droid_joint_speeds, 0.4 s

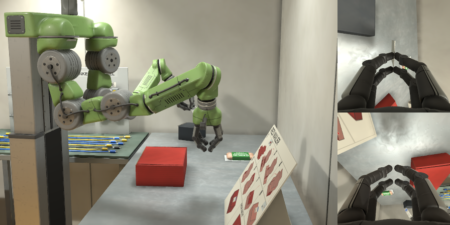R joints 4 15 75 25 136 155 -59, 581 -143 181, -1 34 -94, -100 1 1, 4, tips 18 -10 146, 18 9 147, -18 9 146, -18 -10 147. L joints 63 -10 67 76 163 137 -106, 410 543 199, 62 2 -78, 77 -17 61, 0, tips 19 7 146, 18 -5 147, -18 -7 145, -18 5 146. Torso joints 681. Base. Camera 741 -1498 531, -21 96 -17, 98 21 -1

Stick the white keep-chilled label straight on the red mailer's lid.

[0.00, 0.00, 0.00, 0.00, 0.00, 0.00, 0.00, 0.97, 0.000, 0.000, 0.000, 0.000, 0.000, 0.000, 0.000, 0.000, 0.000, 0.000, 0.000, 0.000, -0.48, -0.31, -0.43, 1.01, 0.07, -0.29, 0.76, 1.00, 0.000, 0.000, 0.000, 0.000, 0.000, 0.000, 0.000, 0.000, 0.000, 0.000, 0.000, 0.000, 0.000, 0.000, 0.000, 0.000]
